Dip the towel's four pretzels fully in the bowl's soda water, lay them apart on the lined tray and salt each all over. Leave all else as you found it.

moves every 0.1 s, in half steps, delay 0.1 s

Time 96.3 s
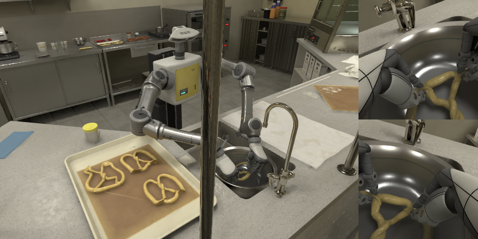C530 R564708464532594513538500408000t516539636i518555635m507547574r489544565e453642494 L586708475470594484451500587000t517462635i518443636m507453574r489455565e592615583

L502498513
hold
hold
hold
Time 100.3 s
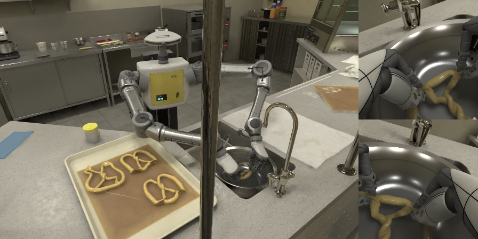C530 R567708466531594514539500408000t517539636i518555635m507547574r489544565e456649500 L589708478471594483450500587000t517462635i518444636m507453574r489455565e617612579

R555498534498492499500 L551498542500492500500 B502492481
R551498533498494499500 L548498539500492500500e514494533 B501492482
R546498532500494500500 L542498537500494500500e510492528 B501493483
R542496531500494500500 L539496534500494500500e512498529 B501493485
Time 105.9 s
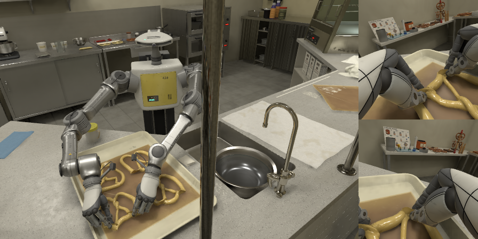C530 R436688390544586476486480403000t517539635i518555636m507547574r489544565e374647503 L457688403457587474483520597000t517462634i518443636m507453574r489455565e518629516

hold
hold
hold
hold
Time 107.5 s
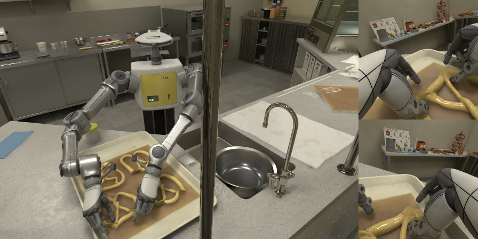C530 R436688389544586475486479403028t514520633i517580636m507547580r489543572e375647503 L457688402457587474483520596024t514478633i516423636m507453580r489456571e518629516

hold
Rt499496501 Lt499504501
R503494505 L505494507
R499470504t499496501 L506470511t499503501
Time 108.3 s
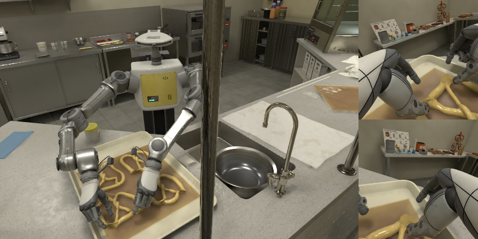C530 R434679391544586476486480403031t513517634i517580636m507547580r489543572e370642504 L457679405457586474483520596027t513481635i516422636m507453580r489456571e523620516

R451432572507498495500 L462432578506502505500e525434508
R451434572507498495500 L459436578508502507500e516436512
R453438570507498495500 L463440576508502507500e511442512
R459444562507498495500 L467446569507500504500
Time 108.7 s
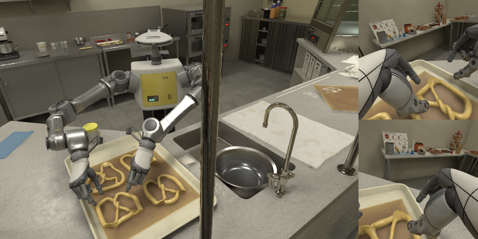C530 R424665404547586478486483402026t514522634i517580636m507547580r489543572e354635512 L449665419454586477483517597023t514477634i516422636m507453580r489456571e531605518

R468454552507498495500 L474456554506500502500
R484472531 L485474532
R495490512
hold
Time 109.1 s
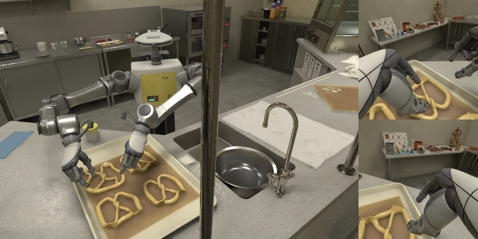C530 R417656414550585482486487402026t514522634i517580636m507547580r489543572e345631519 L443656431452585480482513598023t514477634i516422636m507453580r489456571e533597520

hold
hold
L500496506
R500496506 L499496504
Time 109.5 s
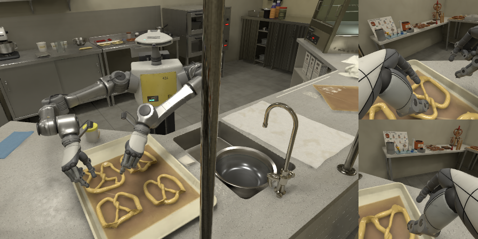C530 R417656414550585483486488402026t514522634i517580636m507547580r489543572e345631519 L444656430451585481482512598023t514477634i516422636m507453580r489456571e533596520

hold
hold
L502498501
hold
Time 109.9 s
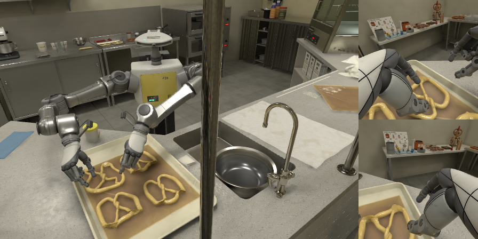C530 R417656414550585483486488402026t514522634i517580636m507547580r489543572e345631519 L443656430451585481482512598023t514477634i516422636m507453580r489456571e532596520

hold
Lt500501500i500498500m500500501
Lt498509501i501488502m499502512r500501506
Lt497521501i501477501m498487536r499500528
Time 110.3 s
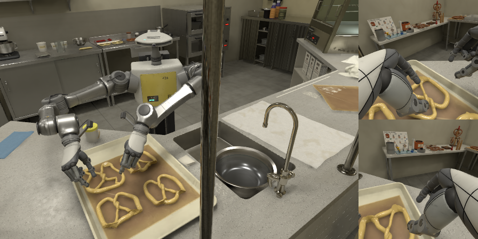C530 R417656414550585483486488402026t514522634i517580636m507547580r489543572e345631519 L443656430451585481482512598023t514477634i516422636m507453580r489456571e532596520

Lt496527499i505472499m497458550r498472554
Lt496523497i506479497m499442538r498441552
Lt498514498i507488498m501454517r500433528
Lm502475502
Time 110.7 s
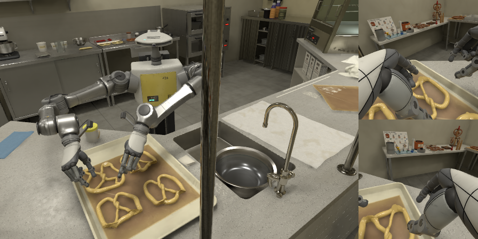C530 R417656414550585483486488402026t514522634i517580636m507547580r489543572e345631519 L443656430451585481482512598083t510503634i521392636m504416633r487431627e532596520

Lm502487500
Lm501493500r501495499
hold
B500500494
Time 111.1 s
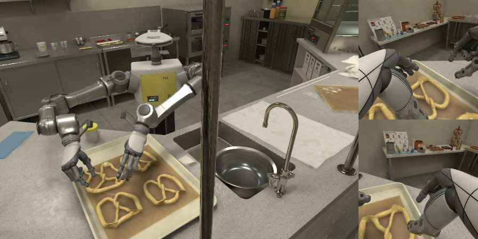C530 R417656414550585483486488402026t514522634i517580636m507547580r489543572e345631519 L443656430451585481482512598104t509510633i525387635m507388635r488387632e532596520

B499501481
B498502463
B497504448
R498496506 B497504437
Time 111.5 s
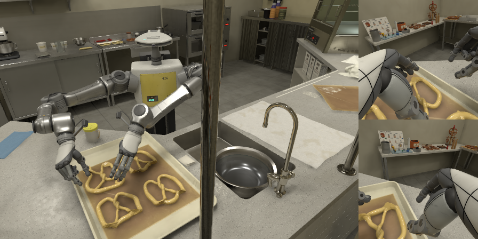C530 R403656418548585479479488403026t514522634i517580636m507547580r489543572e336631531 L430656432450585484489512599104t509510633i525387635m507388635r489387632e523596515

B497504431
B497504431
B496504435
B497504446
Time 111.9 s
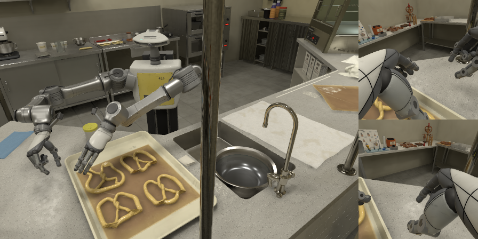C530 R369656433544585471463488408026t514522634i517580636m507547580r489543572e325631552 L399656443448585493506512599104t509510633i525387635m507388635r489387632e507596508

B498503460
B499501477
hold
hold
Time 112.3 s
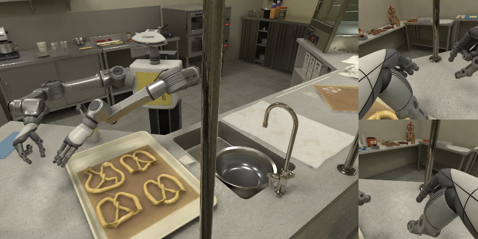C530 R348656447540585466452488413026t514522634i517580636m507547580r489543572e319631570 L379656453448585499518512598104t509510633i525387635m507388635r489387632e494596505

hold
hold
hold
R498488514 L506490527505508504500
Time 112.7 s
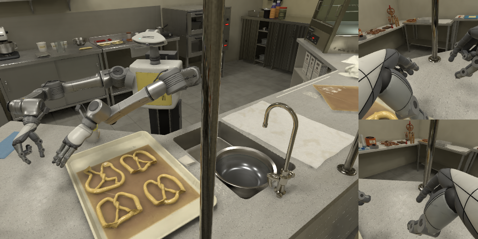C530 R348656447540585466452488413026t514522634i517580636m507547580r489543572e318631571 L378656453448585499518512598104t509510633i525387635m507388635r489387632e494596505

R492476525499502502500 L512486550508518507500
R486464538499506502500 L518482574511526512500
R483458547499506502500 L519480588512530513500e553496491
R481456552499506502500 L519484594515532513500e551496494
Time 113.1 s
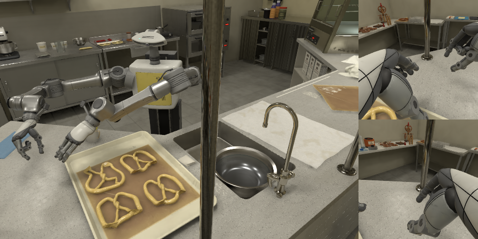C530 R345652453539585464450487414026t514522634i517580636m507547580r489543572e315626577 L380654464444582511530509595104t509510633i525387635m507388635r489386632e504596503

R478458555499506502500 L518490595515532513500e546504492
R476462558499506502500 L517498597517532514500e545514491
R476464558500506503500 L517504599517534514500e540524490
R477466560500508503500 L519512604517534514500e533534489
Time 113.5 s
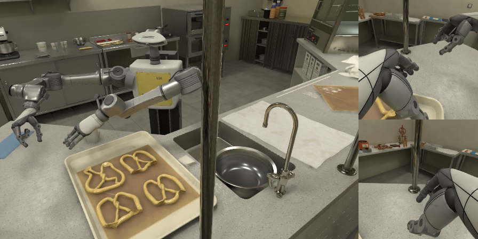C530 R340644464536585461446485417026t514522634i517580636m507547580r489543572e312620589 L383652484441574531550503587104t509510633i525387635m507388635r489386632e514598501

R476468561499508502500 L519518604515534513500e529544488
R474472560499506502500 L519526604515532513500e523552488
R477478557499506502500 L516532601515530513500
R479484548500506503500 L513530586514526512500
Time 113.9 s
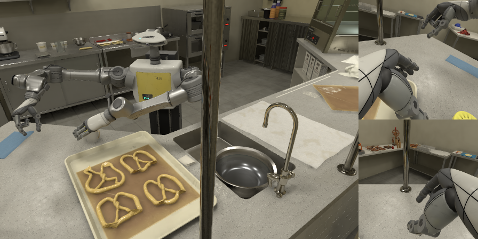C530 R334638476532585458442483420026t514522634i517580636m507547580r489543572e310613602 L387656505444565551568501573104t509510633i525387635m507388635r489386632e520609499

R486488538 L512524566511520509500
R494494522500502500500 L508516539506512505500
hold
R502498501
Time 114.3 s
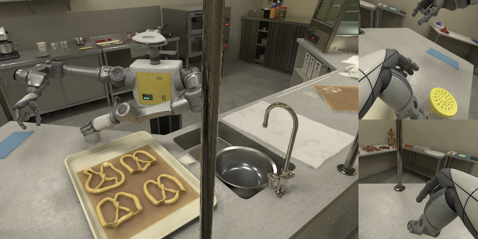C530 R332636482531585457440482422026t514522634i517580636m507547580r489543572e310610607 L388660517447559561576501565104t509510633i525387635m507388635r489386632e522616498

hold
R503496503
hold
hold
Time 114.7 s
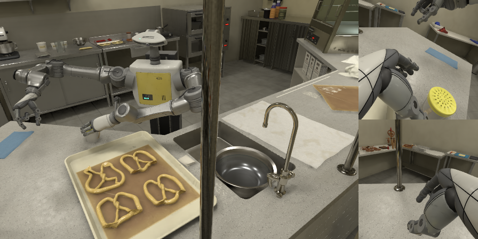C530 R331636482531585457440483422026t514522634i517580636m507547580r489543572e310610608 L388660517447559562576500565104t509510633i525387635m507388635r489386632e522616498

L503500500
hold
hold
hold
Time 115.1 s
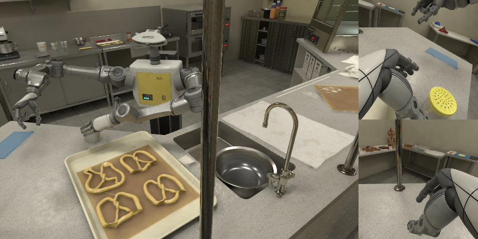C530 R332636482531585457440483422026t514522634i517580636m507547580r489543572e310610608 L388660517447559562576500565104t509510633i525387635m507388635r489386632e522616498

L493518518t501495501i500506501m500503500r500504500
L481538531m500505500r500505500
L474550539t500497500i500503500m499500500r500505500
L474548539t500496501i500502500m500501500
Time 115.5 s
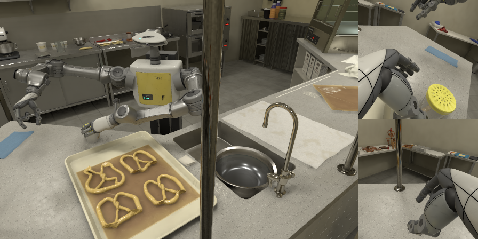C530 R332636482531585457440483422026t514522634i517580636m507547580r489543572e310610608 L386666520447559562576500565097t509505634i525393636m507391635r489391632e518626497

L476542537t500500499i500500499m500502500r500500499
L478536534t500498500i500502500m500502500r500500499
L481532531t500502499i500499500m500502500
L479532530
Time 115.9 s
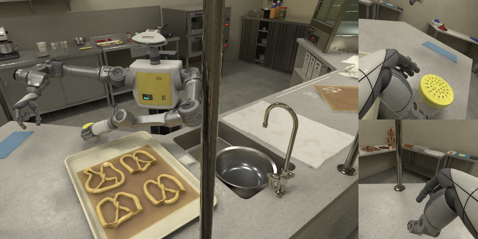C530 R332636482531585457440483422026t514522634i517580636m507547580r489543572e310610608 L380675528448559562576500565094t510503634i525394635m506392635r489392631e513638498

L479530527r500500501
L481526525e472526508
L490516518e482516506
hold
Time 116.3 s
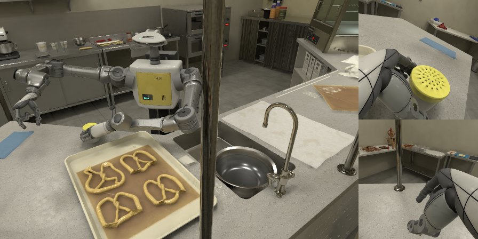C530 R331636482531585457440483422026t514522634i517580636m507547580r489543572e310610608 L376681533447559562576500565096t510505633i525393635m506393635r489392632e508645500

hold
hold
hold
Lt501497500i500502500m500502500r500501500
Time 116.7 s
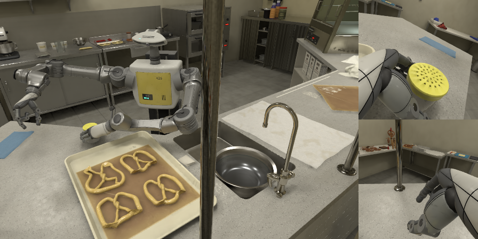C530 R332636482531585457440483422026t514522634i517580636m507547580r489543572e310610607 L376681533447559562576500565096t510505633i525393635m506393635r489392632e508645500

Lt501493500i500505500m500505500r500504500
Li500505500m500505500
L503498503t501493500i500505500m500505500r500504500
Lt501493500i500505500m500505500r500504500
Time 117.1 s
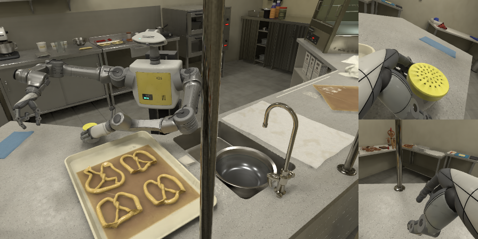C530 R332636482531585457440483422026t514522634i517580636m507547580r489543572e310610608 L376681533447559562576500565085t510499633i525398635m506397635r489395632e508645500

Lt501493501i500505500m500505500r500504500
Lt501494501i500505500m500505500r500504500
Lt501495500i500505500m500505500r500504500
Li500505500m500505500r500504500
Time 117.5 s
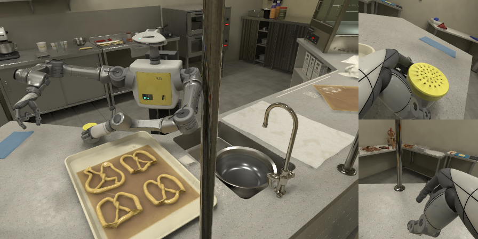C530 R332636482531585457440483422026t514522634i517580636m507547580r489543572e310610608 L376681533447559562576500565071t512491634i525404635m506403635r489400632e508645500

Lt500502500i500505500m500505500r500504500
Lt500497500i500502500m500501500r500505500
Lt501487500i500505500m500502500r500507500
Lt502478498i499509500m500503499
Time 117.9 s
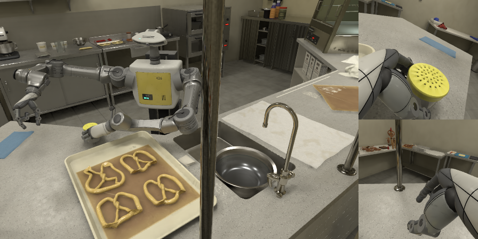C530 R331636482531585457440483422026t514522634i517580636m507547580r489543572e310610608 L376681533447559562576500565068t512491634i525408635m506407635r489405632e508645500

Lt501477497i499511499m500505499
Lt501478497i499513499m500508499r500502500
L502498501t501478497i499514499r500503500
Lt501479497
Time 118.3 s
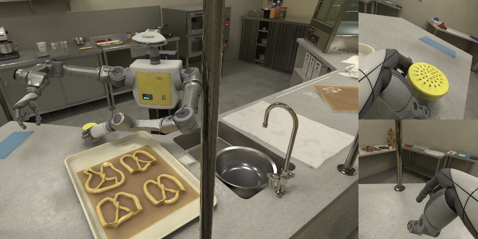C530 R332636482531585457440483422026t514522634i517580636m507547580r489543572e310610608 L376681533447559562576500565064t512488634i525407635m506406635r489410632e508645500

Lt501478497
Lt501478497r500503499
Lt501478497
Lt501478497
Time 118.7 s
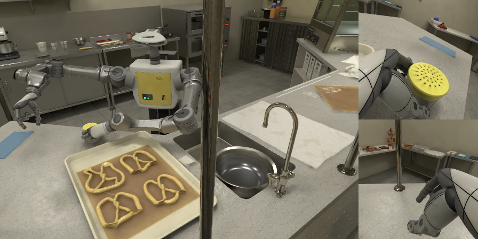C530 R331636482531585457440483422026t514522634i517580636m507547580r489543572e310610607 L376681533447559562576500565064t512488634i525408635m506407635r489411632e508645500

L503498500t501478497
Lt501478497
Lt501478497
Lt501478497
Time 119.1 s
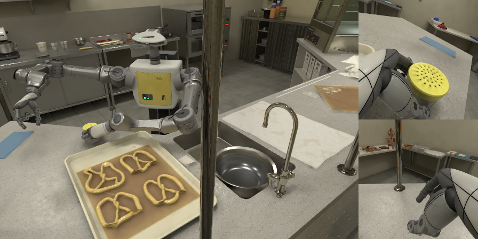C530 R332636482531585457440483422026t514522634i517580636m507547580r489543572e310610607 L376681533447559562576500565064t512488634i525408635m506407635r489411631e508645500

Lt501478497
Lt501478497
L503476500t501478497
L503438500t501478497
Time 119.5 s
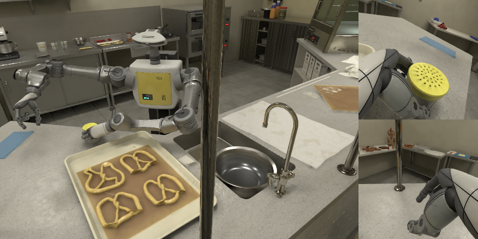C530 R332636482531585457440483422026t514522634i517580636m507547580r489543572e310610607 L376681533447559562576500565064t512488634i525408635m506407635r489411631e508645500

L505406488490500502500t501478497
L510394467479498506500t501478497
L515414431464494508500t500478497e522430493
L523452398445490511500t500478497e531466495
